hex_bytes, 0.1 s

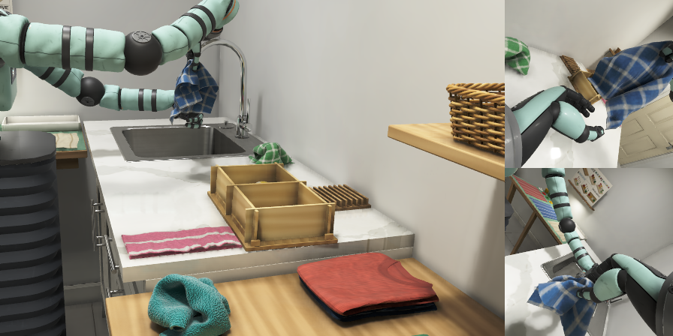R -156 137 1488, -9 99 14, -51 -17 84, 1, tips 13 29 106, 18 42 106, 4 43 106. L -189 292 1537, -37 3 -93, -89 -28 35, 28, tips 13 -19 105, 18 -60 105, 3 -60 105. Base. Camera 443, 1 27 96, 100 -3 0

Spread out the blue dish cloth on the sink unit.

800800800800800800FFF80080080080080080080080080080E80D855800800800A6E800800800800800800800800800800800800
